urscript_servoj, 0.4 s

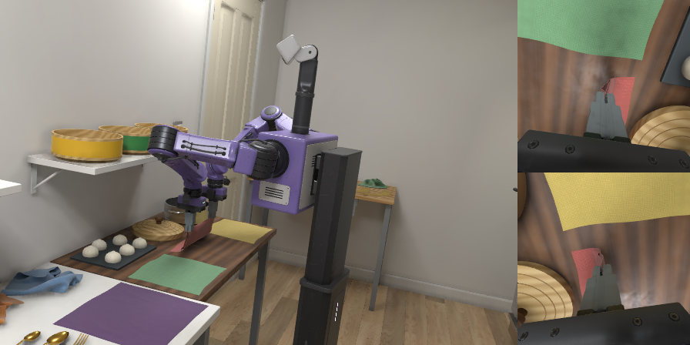R joints 113 26 44 110 -63 -60 -11, 436 -111 902, 0 0 -100, -99 -17 0, 2. L joints 99 35 60 116 -72 -76 21, 401 100 901, 0 0 -100, 99 16 0, 2. Torso joints 812. Base. Camera -567 1549 1457, 43 -88 -18, -88 -45 11
servoj([1.9796, 0.4487, 0.7747, 1.9260, -1.1031, -1.0486, -0.1953]) # right
rq_move(250) # right
servoj([1.7351, 0.6135, 1.0497, 2.0327, -1.2627, -1.3329, 0.3677]) # left
rq_move(250) # left
set_torso([0.812])
set_base([0.000, 0.000, 0.0000])

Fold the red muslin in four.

servoj([1.9491, 0.4593, 0.7131, 2.0520, -1.2950, -0.9631, -0.0482]) # right
rq_move(253) # right
servoj([1.6630, 0.5910, 1.0092, 2.1215, -1.4211, -1.2922, 0.5141]) # left
rq_move(251) # left
